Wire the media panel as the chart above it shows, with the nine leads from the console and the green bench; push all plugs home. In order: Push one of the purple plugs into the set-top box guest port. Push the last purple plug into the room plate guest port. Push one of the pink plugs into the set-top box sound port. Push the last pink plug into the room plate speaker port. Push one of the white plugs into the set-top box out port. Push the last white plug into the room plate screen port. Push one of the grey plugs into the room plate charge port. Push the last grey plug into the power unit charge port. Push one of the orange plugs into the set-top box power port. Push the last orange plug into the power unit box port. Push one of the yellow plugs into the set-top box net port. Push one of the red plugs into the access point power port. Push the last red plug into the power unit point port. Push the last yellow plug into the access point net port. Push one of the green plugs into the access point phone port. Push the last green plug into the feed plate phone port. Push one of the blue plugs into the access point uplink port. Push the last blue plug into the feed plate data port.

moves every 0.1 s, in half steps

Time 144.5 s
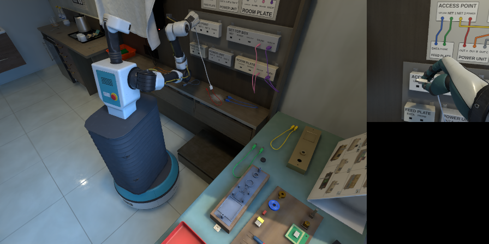C542 R498596589500555584564436542004t515535624i524553626m507554626r490542556l478542551e480664548

hold
hold
hold
hold
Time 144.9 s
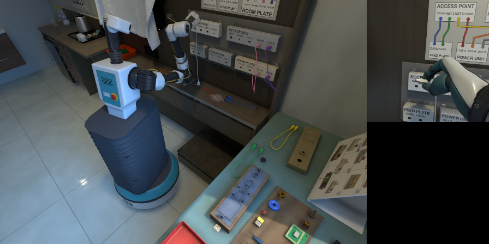C542 R499596587500554584564436541004t515535624i524553626m507554626r490542556l478542551e481664547

hold
R496496498
hold
hold
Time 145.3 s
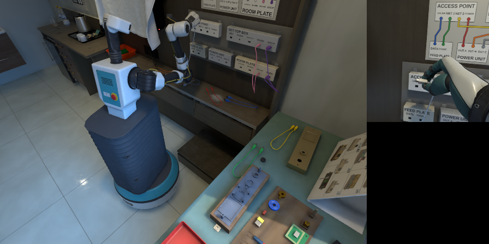C542 R499596588500555584564436542004t515535624i524553626m507554626r490542556l478542551e481664547

hold
R496496500
hold
hold
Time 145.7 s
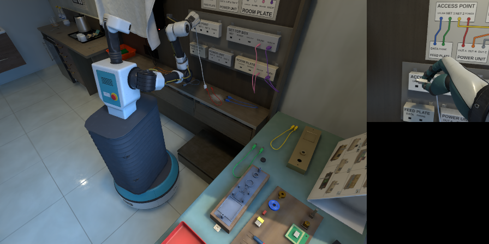C542 R499596588500555584564436542004t514535624i524553626m507554626r490542556l478542551e481664547

hold
hold
hold
hold
